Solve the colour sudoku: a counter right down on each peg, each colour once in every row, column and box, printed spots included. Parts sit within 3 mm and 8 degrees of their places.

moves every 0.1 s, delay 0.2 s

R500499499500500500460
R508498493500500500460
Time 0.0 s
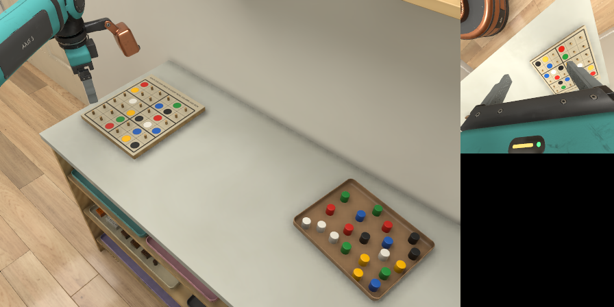C547 R409660455500600500454500589110

R522498485500500500460
R538498475501499500460
R551499468501498500461
R558500464
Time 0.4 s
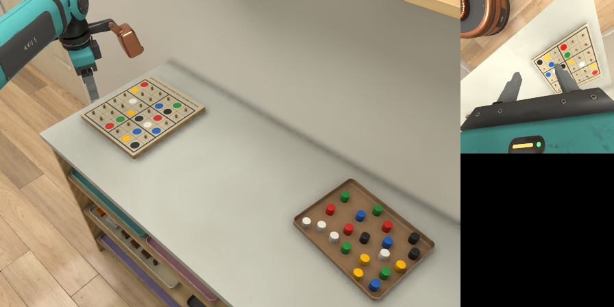C547 R411660454500600500454500589066

R561500462500498499500
R562500461500498499500
R563500461
R563501460500498499500
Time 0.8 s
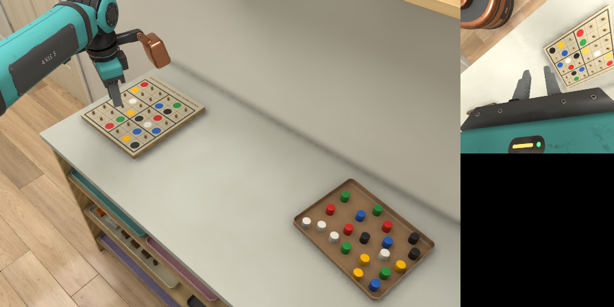C547 R431660442499600501452499588027

R564501460499498499500
R564502461499498499500
R564502461499498499500
R563503461500498499500
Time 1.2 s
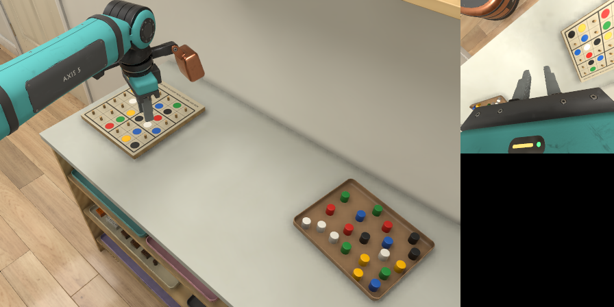C547 R452661430499600500450499587027

R563503461500498499500
R563504461500498499500
R564505461500498499500
R564506461500498499500
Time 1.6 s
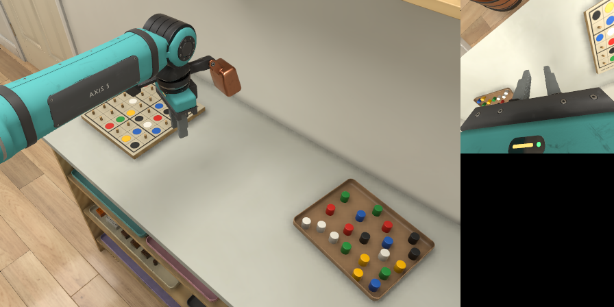C547 R470662419499600500448499586027

R563506461499498499500
R563506461499498499500
R563507461499498499500
R563508461500498499500
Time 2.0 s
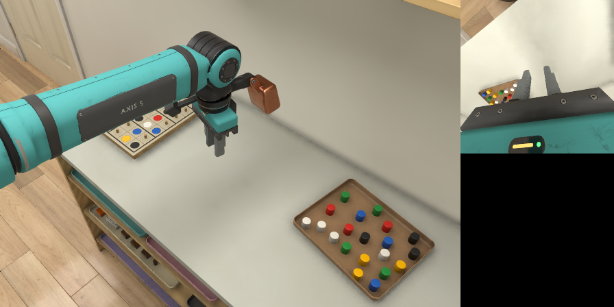C547 R494664405500600501446499584027

R563510461500498499500
R563511461500497499500
R563512462
R563513462499498500500
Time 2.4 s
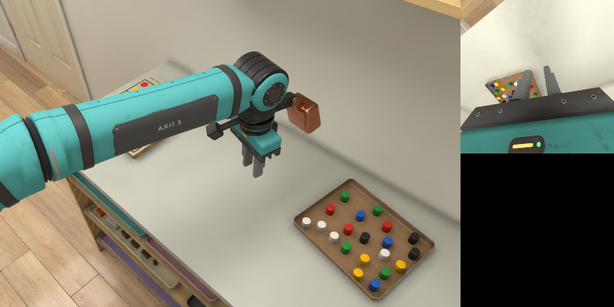C547 R515667393500600501444499583027

R562515462499498500500
R562516462
R561518462500498499500
R561521463500498499500
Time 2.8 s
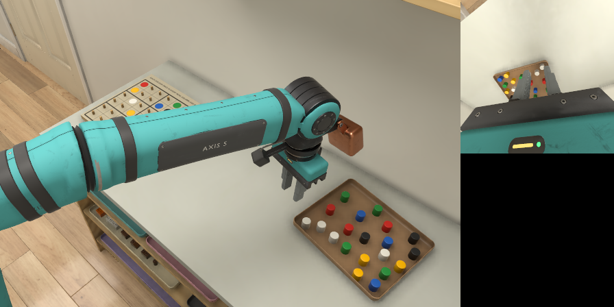C547 R533671382499600501442499582027

R560524464500498499500
R559528465499498499500
R557531466499498499500
R554537467499498499500
